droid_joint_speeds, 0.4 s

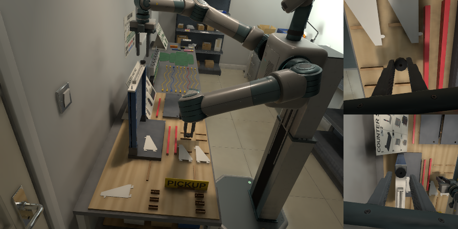R joints 111 18 -104 57 -70 95 134, 753 -164 473, 0 0 -100, -99 11 0, 42. L joints 75 13 -109 107 68 -74 15, 458 -14 63, 0 0 -100, 100 9 0, 28. Torso joints 779. Base. Camera 550 1064 861, 1 -85 -53, -100 -6 7

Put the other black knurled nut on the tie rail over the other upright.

[0.00, 0.00, 0.00, 0.00, 0.00, 0.00, 0.00, 0.67, 0.00, 0.01, 0.01, 0.01, -0.01, 0.00, 0.01, 0.85, 0.000, 0.000, 0.000, 0.000]
